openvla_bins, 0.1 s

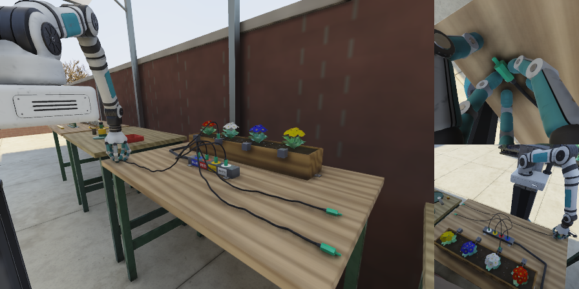R -536 73 1092, -5 96 28, 81 20 -55, 69, tips 0 -56 146, 15 -4 149, 21 29 146, -21 29 146, -13 -4 148. Base. Camera 1119, -3 -97 -22

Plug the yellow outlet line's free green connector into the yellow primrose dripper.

128 127 128 133 126 135 98 128 130 128 128 128 128 128 128 128 129 127 128 128 128 128 128 128 128
